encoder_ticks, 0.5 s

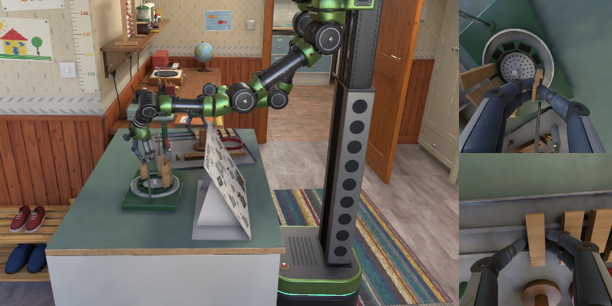R joints 1 11 91 12 -63 161, 615 -205 30, 0 0 -100, -96 -27 0, 32, tips 0 -25 146, 12 24 147, -12 24 147. L joints 14 49 46 26 -72 129, 768 353 121, -9 5 -99, 82 -56 -10, 3, tips 0 10 144, 12 -9 146, -12 -9 146. Torso joints 640. Base. Camera 416 1827 790, 1 -92 -39, -100 -2 2
2060,2178,3080,2187,1328,3885,32,0,-25,146,12,24,147,-12,24,147,2204,2608,2570,2345,1229,3517,3,0,10,144,12,-9,146,-12,-9,146,640,0,0,2048

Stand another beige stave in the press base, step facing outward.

2060,2178,3075,2188,1333,3884,22,0,-20,146,12,18,147,-12,18,147,2204,2608,2569,2345,1231,3516,0,0,4,141,12,-3,143,-12,-3,144,640,0,0,2048
